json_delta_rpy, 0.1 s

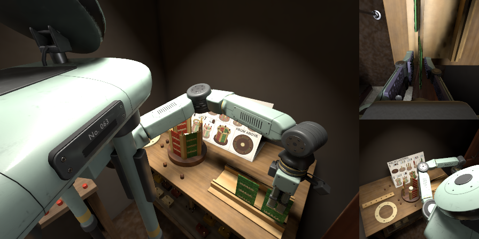R 203 -535 129, 0 0 -100, 86 -51 0, 22. Base. Camera -148 -327 631, 83 21 -52, 20 -98 -7

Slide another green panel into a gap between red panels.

{"arm": {"rotation": {"roll": -0.2, "pitch": -0.1, "yaw": 0.0}}}
